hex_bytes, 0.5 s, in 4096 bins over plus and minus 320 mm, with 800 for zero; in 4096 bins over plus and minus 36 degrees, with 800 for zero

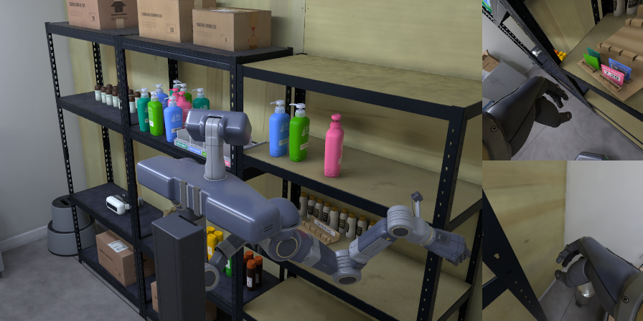R 614 769 1213, 40 78 47, 87 -16 -47, 13, tips 15 33 124, 24 61 125, 6 60 125, -10 40 66, -21 39 59. L 68 1070 1728, 10 99 7, 36 3 -93, 19, tips 15 -28 126, 24 -68 128, 6 -56 121, -10 -40 66, -21 -39 59. Base. Camera 1139, 0 37 93, 100 0 0

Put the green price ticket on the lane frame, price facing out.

7FE805802800800800DD180080080080080080080080080080080080080080080080280380080080080040E8058A47ED7D47667E080681271C8008008008008008008007FE800
